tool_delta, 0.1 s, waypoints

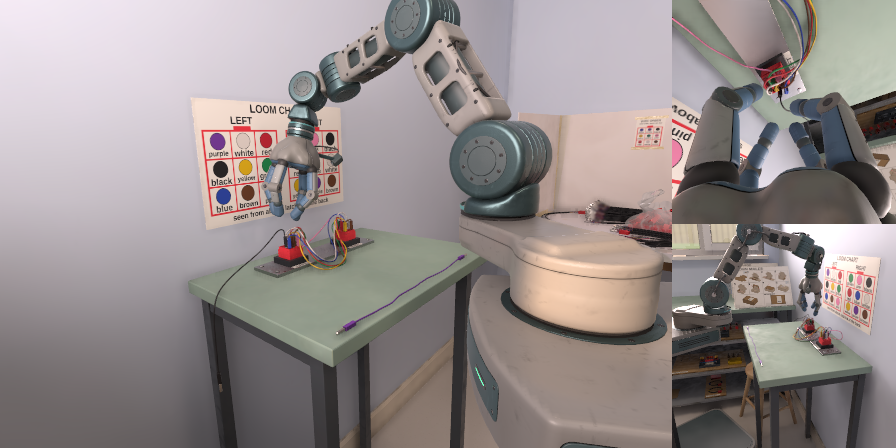R -117 137 785, -23 96 -17, -38 -25 -89, 55, tips 0 -51 164, 24 0 157, 0 24 158, -24 0 157. Base. Camera 1120, -1 22 98, 100 4 0

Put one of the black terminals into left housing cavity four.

R498538496505488526486t500519496i500500500m500500500r500500500
